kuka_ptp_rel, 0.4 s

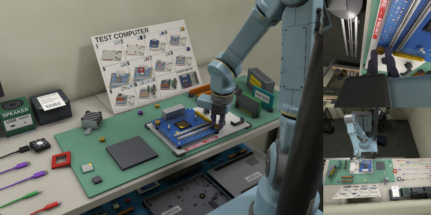R joints 46 17 41 138 -31 36 -114, 373 -59 55, 0 0 -100, 89 45 0, 16. Torso joints 464. Base. Camera -257 564 625, 73 -46 -50, -55 -84 -2

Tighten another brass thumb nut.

PTP_REL {A1 -10.98, A2 -1.85, A3 -11.70, A4 0.14, A5 7.22, A6 -1.64, A7 42.23}
GRIP(9.1)
